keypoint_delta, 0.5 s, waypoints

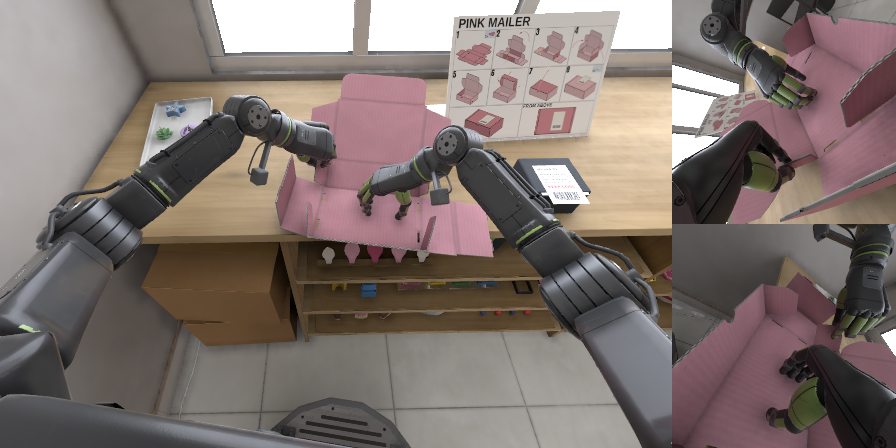R 107 552 451, 0 100 1, -97 0 24, 53, tips 15 13 124, 21 80 125, 4 83 125, -12 82 122, -27 83 109. L -37 495 549, 6 88 47, -100 4 5, 0, tips 15 -38 125, 17 -54 126, 6 -43 74, -10 -40 66, -22 -39 59. Base. Head 8 53. Camera 1370, 0 80 60, 100 0 0

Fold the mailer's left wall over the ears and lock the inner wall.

R497518499518497493500503499t500498500i498515500m501500501r500499500l500500500 L507505472501500501501500501t502482493i503519492m500500494r500500495l502499496 B500500500 E500499
